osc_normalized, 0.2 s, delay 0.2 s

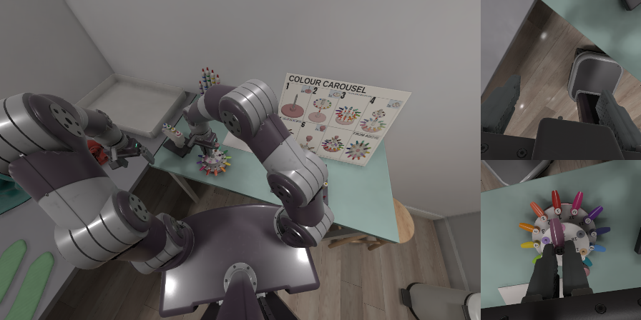R 411 80 148, -1 0 -100, 46 89 0, 11. L 378 352 183, 1 0 -100, 0 -100 0, 94. Base. Camera 8 -7 744, 50 -7 -86, -14 -99 0

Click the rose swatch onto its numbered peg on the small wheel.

[0.001, -0.001, -0.076, 0.000, 0.000, 0.000, 1.00, 0.000, 0.002, -0.001, 0.000, 0.000, 0.000, -1.00, 0.000, 0.000, 0.000]
